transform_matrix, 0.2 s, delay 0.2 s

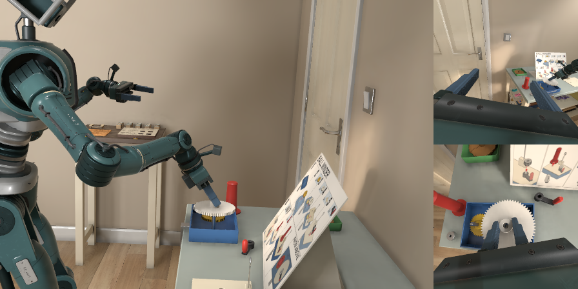R 542 -260 905, 55 -1 -83, -3 -100 -1, 27. L 421 307 1146, 83 -55 -7, -55 -81 -17, 110. Base. Camera 118 -1557 1363, 30 93 -21, 95 -30 5
right matrix: 0.833 -0.034 0.553 0.542 -0.032 -0.999 -0.014 -0.260 0.553 -0.006 -0.833 0.905; gripper: 0.027
left matrix: -0.038 -0.553 0.832 0.421 -0.183 -0.815 -0.550 0.307 0.982 -0.173 -0.070 1.146; gripper: 0.110
base: 0.000 0.000 0.000

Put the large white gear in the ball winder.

right matrix: 0.832 -0.035 0.553 0.543 -0.032 -0.999 -0.014 -0.261 0.553 -0.006 -0.833 0.894; gripper: 0.023
